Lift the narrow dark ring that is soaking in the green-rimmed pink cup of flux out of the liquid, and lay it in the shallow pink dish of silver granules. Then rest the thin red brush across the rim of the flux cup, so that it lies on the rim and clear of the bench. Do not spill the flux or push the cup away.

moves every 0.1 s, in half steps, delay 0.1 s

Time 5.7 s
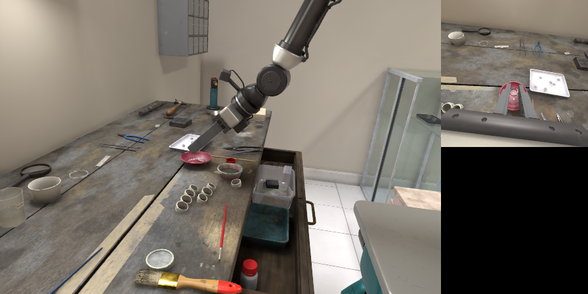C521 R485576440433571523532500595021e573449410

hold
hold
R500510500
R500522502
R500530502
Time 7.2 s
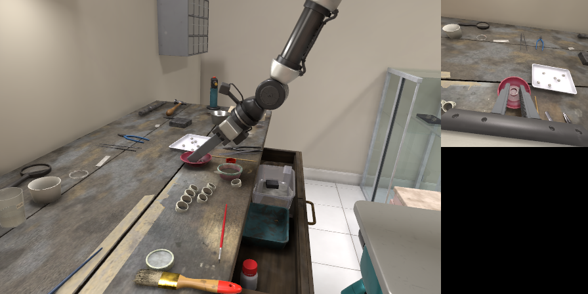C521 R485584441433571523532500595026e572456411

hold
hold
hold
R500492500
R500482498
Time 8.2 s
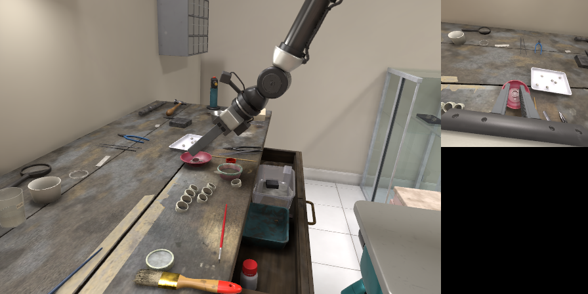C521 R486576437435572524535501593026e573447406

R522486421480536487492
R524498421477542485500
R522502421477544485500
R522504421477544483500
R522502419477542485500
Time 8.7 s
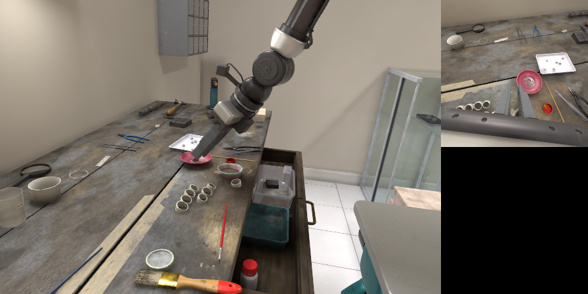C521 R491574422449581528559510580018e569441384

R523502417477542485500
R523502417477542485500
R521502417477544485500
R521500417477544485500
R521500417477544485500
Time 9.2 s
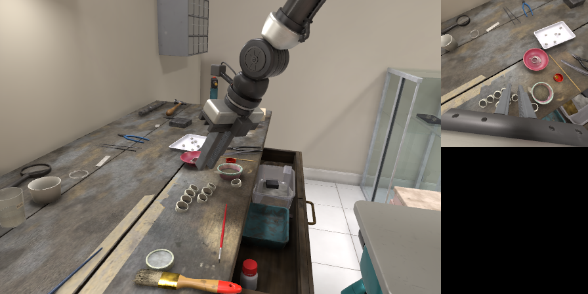C521 R495575406466590526580514558018e569444358

R523502417477542485500
R523502417477542485500
R523502417475542484500
R523502415475542482500
R521502415475542482500
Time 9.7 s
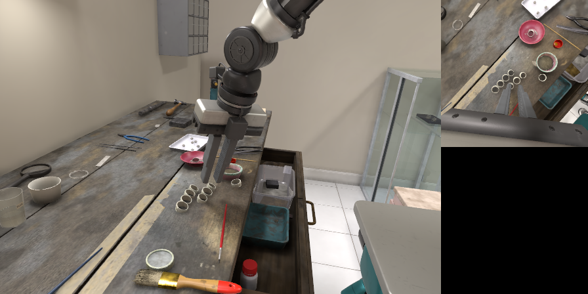C521 R499575391480596519593513533018e571448346

R521502415477542483500
R523502417477542485500
R521506415477542485500
R521512417476540487500
R518526422480532487500
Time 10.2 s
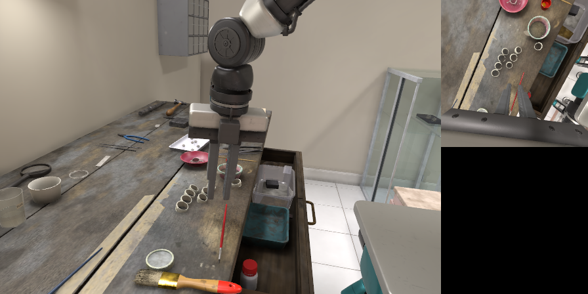C521 R503576373496600506600504501018e571452341

R516540436486524491500
R510542457
R505536477
R502524490
R501512496
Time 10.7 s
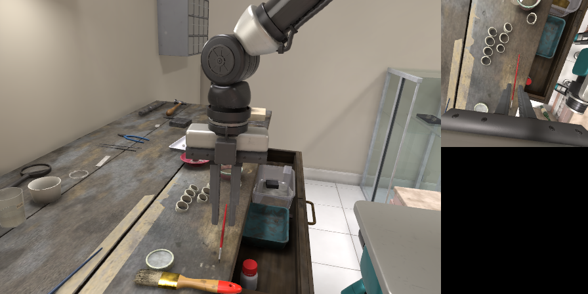C521 R505583365500600500600500490018e570457340

hold
hold
hold
R500508502
R500516502
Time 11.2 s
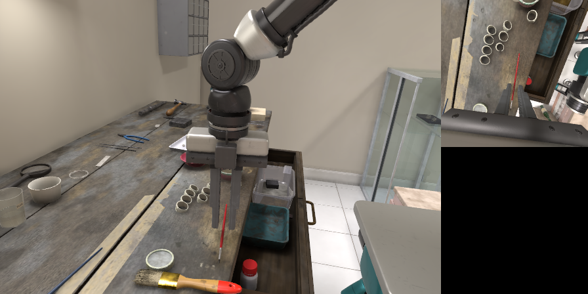C521 R505583364500600500600500491018e570457340

R500522502
R498522502
R498518502
R500514502
hold
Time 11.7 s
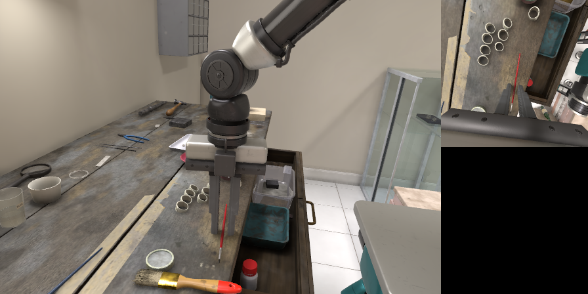C521 R505587365500600500600500491018e569460341

hold
R500502500500500500482
hold
hold
hold
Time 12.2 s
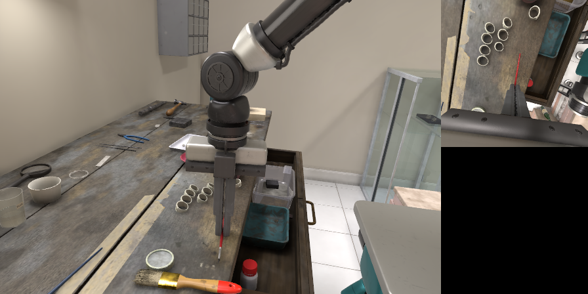C521 R505587365500600500600500491003e569460341

hold
hold
R500494500
R500482500
R500460500
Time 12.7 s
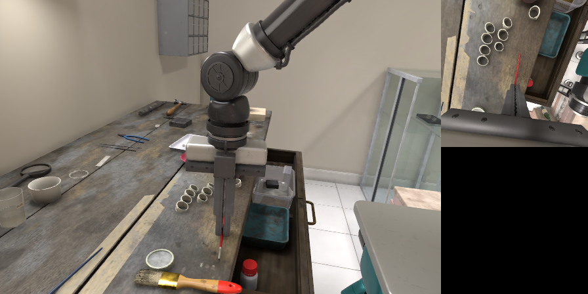C521 R505587365500600500600500491003e569460341

R501440504
R501432521e512456501
R504438546
R507454579
R510472611
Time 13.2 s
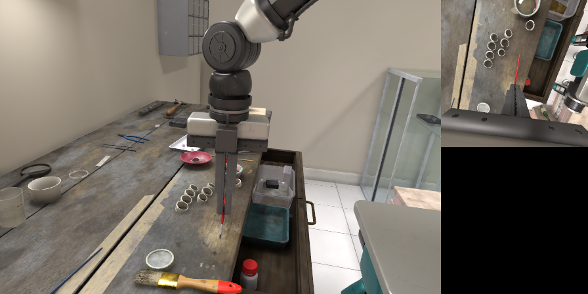C521 R506576370500600500600500491003e571452342

R511486634
R513494644
R512498648e477504583
R512500648
R512502648
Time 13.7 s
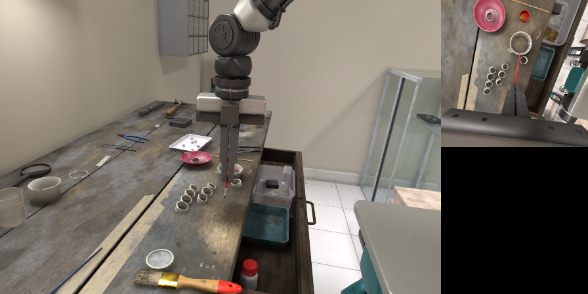C521 R508574394500600500600500491003e567450355

R513504644
R510512627
R510520603
R506526567
R504526538
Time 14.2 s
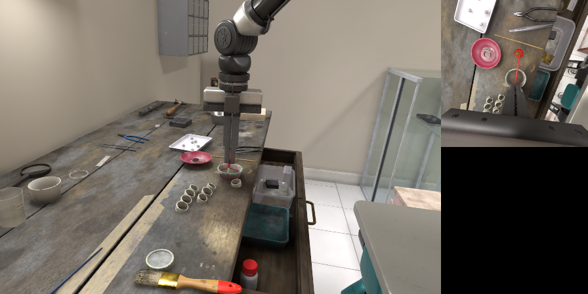C521 R510576419500600500600500491003e564453371

R500518516
hold
hold
hold
R500506500
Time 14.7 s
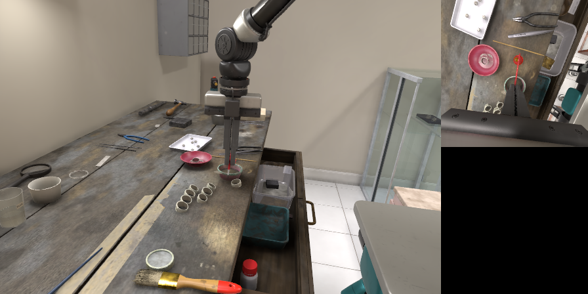C521 R510579422500600500600500491003e563456375

R502512500
R502516500
R500516498
R500514498
R500510498500500500516
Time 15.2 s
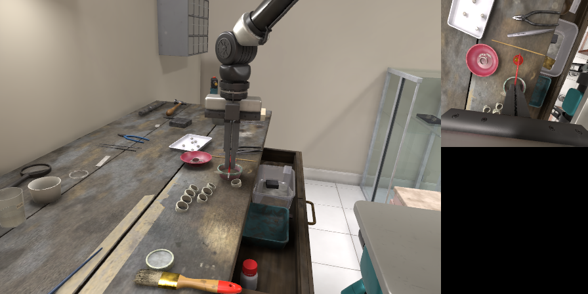C521 R510581422500600500600500491003e563458375

R500506500
hold
hold
hold
hold
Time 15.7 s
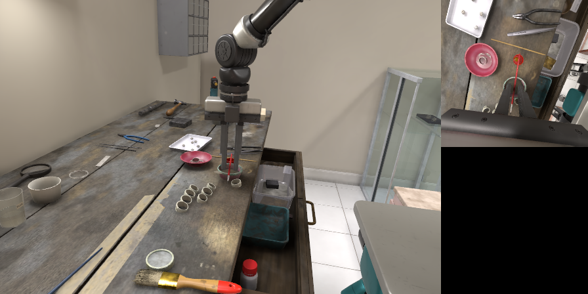C521 R510582422500600500600500491019e563458375

R500492500
R500482500
R500460500
R504440499500500500540e512460484
R513412495500500500540e520438476
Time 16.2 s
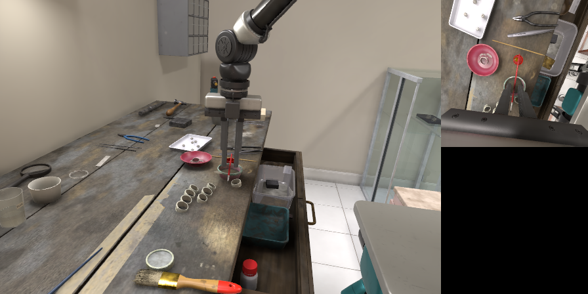C521 R510577422500600500600500491022e564455375

R526392492500500500540
R538386488500500500533
R542396485
R538420488
R527446490
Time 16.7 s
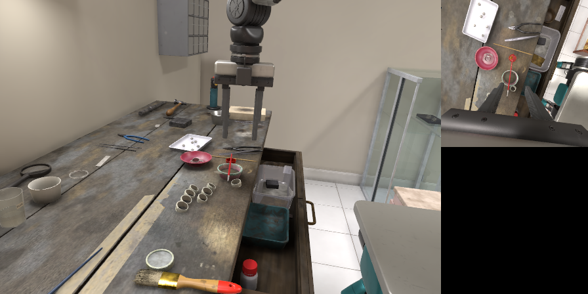C521 R516559420499600500600501491059e569441370

R517470496
hold
hold
hold
hold
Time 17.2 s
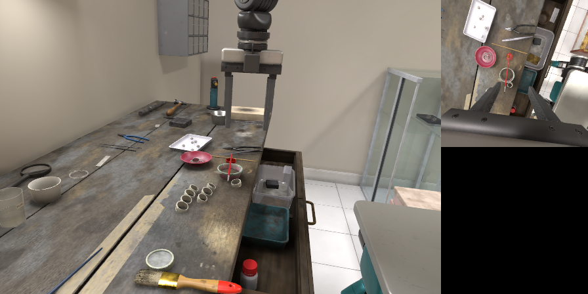C521 R519554419500600500600500491077e572435368

hold
hold
hold
hold
hold
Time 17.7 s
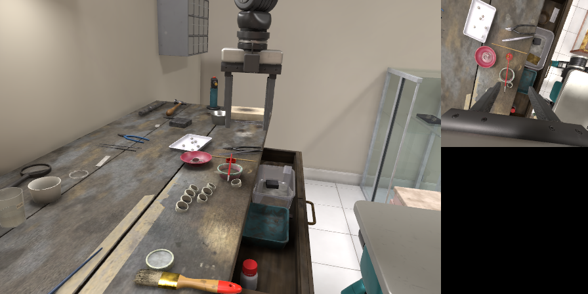C521 R519554420500600500600500491077e572435368

hold
hold
hold
hold
hold
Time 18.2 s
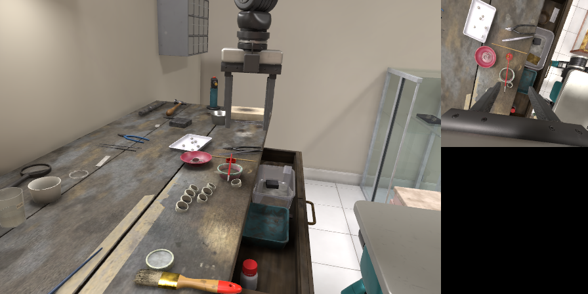C521 R519554420500600500600500491077e572435368

hold
hold
hold
hold
hold
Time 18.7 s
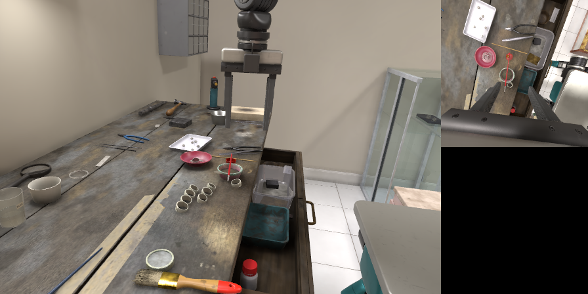C521 R519554420500600500600500491077e572435368

done
